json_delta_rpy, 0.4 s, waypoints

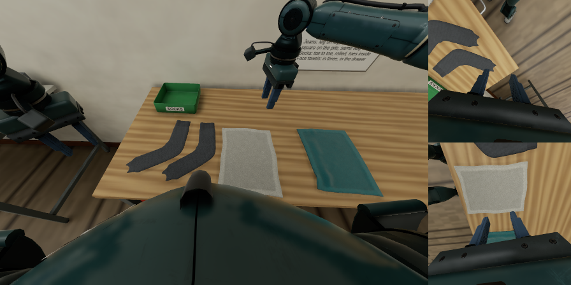R 485 -216 1124, 1 0 -100, 100 -1 1, 45. L 344 306 1122, 0 0 -100, -53 85 0, 45. Base. Head -5 52. Camera 104 -7 1405, 61 -5 -79, -9 -100 0

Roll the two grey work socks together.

{"right": {"position": {"x": 0.1, "y": 1.4, "z": -0.3}, "rotation": {"roll": -0.3, "pitch": -0.1, "yaw": 0.7}}, "left": {"position": {"x": 0.9, "y": 0.1, "z": 0.6}, "rotation": {"roll": 0.1, "pitch": -0.5, "yaw": -0.4}}, "base": {"forward": 3.5, "left": 60.2, "turn_left": 5.0}}
